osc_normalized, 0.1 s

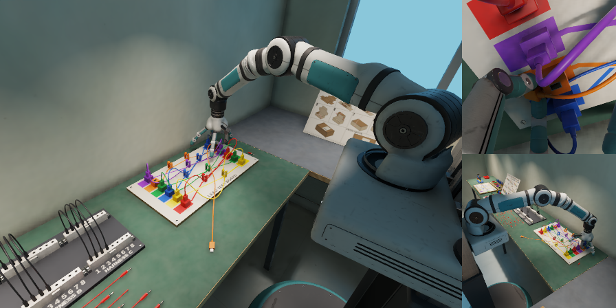R 700 -285 795, 0 0 -100, 99 11 0, 80, tips 0 -16 147, 112 -36 129, 68 93 131, -8 11 147, -96 -31 141. Base. Camera 162 532 1367, 41 -74 -54, -85 -52 7

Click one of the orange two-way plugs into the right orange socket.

[0.001, 0.002, 0.010, 0.000, 0.000, 0.000, 0.17, 0.000, -0.015, 0.001, 0.000, 0.000, 0.000, 0.000, 0.000, 0.000, -0.002, 0.015, 0.007, 0.000, 0.000, 0.000, 0.000, 0.000, 0.000]
